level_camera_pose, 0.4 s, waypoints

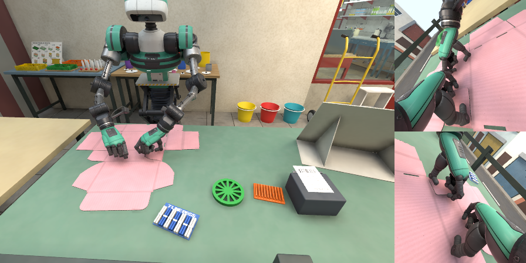R -326 516 614, 5 100 -8, 65 -9 -75, 26, tips 16 18 106, 16 75 107, 6 44 74, -10 40 66, -21 39 60. L -209 510 628, -9 99 -4, 92 10 39, 26, tips 16 -18 107, 16 -75 107, 6 -43 74, -10 -40 66, -22 -39 60. Base. Camera 1297, 0 53 85, 100 -1 0
R419629404505600492565491425026t500500500i500500500m500500500r500500500l500500500 L448627407491599496592510539026t500500500i500500500m500500500r500500500l500500500 B500500500

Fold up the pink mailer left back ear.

R419632404506600492565491425027t501499502 L448629407491599496591510539026r500500499
